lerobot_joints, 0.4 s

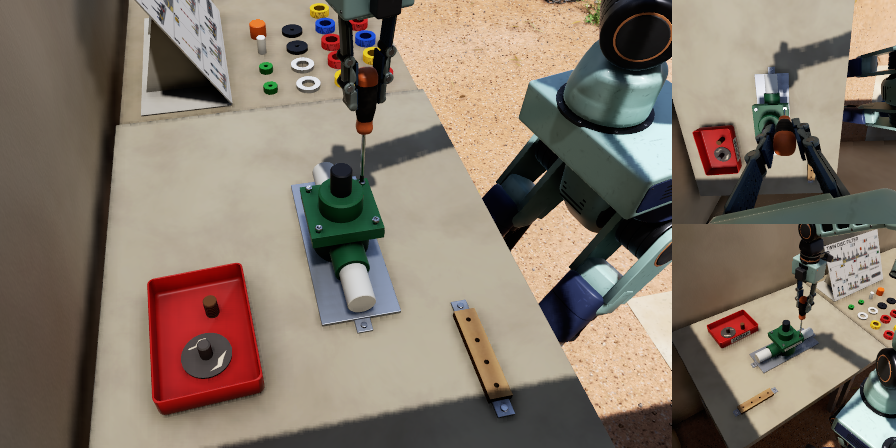R joints 42 7 34 111 -5 63 83, 423 -72 266, 0 0 -100, -100 -2 0, 30. Torso joints 347. Base. Camera 726 516 717, -27 -62 -74, -92 40 1
{"j1.pos": 41.6, "j2.pos": 7.5, "j3.pos": 33.7, "j4.pos": 111.0, "j5.pos": -4.5, "j6.pos": 63.0, "j7.pos": 82.6, "grip.pos": 22, "t1.pos": 346.8, "forward.pos": 0.0, "left.pos": 0.0, "turn_left.pos": 0.0}

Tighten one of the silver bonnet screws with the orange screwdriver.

{"j1.pos": 39.4, "j2.pos": 7.6, "j3.pos": 31.3, "j4.pos": 111.6, "j5.pos": -4.9, "j6.pos": 62.4, "j7.pos": 134.0, "grip.pos": 0, "t1.pos": 346.0, "forward.pos": 0.0, "left.pos": 0.0, "turn_left.pos": 0.0}
